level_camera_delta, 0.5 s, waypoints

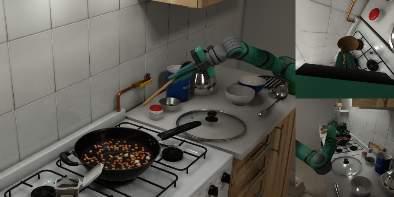R 117 713 1826, -85 52 -1, 52 85 -5, 10. Camera 983, 1 40 92, 100 -2 0

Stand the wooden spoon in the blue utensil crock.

R556452614566508505490
